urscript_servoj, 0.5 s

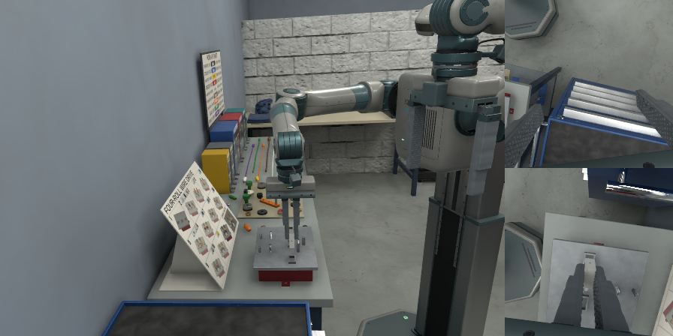R joints 93 -2 -100 70 -84 82 4, 636 120 165, -1 0 -100, 93 -38 -1, 13. L joints -17 127 23 97 125 -88 19, 510 493 448, 0 0 -100, 0 100 0, 128. Torso joints 820. Base. Camera 993 969 684, -27 -91 -33, -95 30 -5
servoj([1.6210, -0.0415, -1.7388, 1.2200, -1.4606, 1.4295, 0.0654]) # right
rq_move(230) # right
servoj([-0.2914, 2.2232, 0.3942, 1.6861, 2.1895, -1.5287, 0.3295]) # left
rq_move(0) # left
set_torso([0.820])
set_base([0.000, 0.000, 0.0000])

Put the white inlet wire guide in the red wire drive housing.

servoj([1.6028, -0.0437, -1.7498, 1.2181, -1.4785, 1.4093, 0.0668]) # right
rq_move(255) # right
servoj([-0.2912, 2.2218, 0.3937, 1.6852, 2.1891, -1.5293, 0.3280]) # left
set_base([0.000, 0.000, 0.0002])
